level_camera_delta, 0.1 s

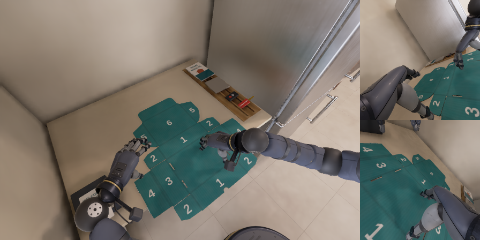R 121 636 315, 1 100 -1, -77 2 64, 96, tips 15 -12 123, 21 102 125, 4 106 125, -13 107 122, -28 104 102. L -133 556 259, 25 80 54, -20 59 -78, 96, tips 15 12 123, 21 -102 125, 4 -106 126, -13 -107 122, -28 -104 102. Base. Camera 1474, -1 79 61, 100 2 0

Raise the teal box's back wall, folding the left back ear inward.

R500502500t500500500i500504499m500500500r500500500 L500500500501502500500t500496501i500500499m500503500r500504500l500503502 B500500500
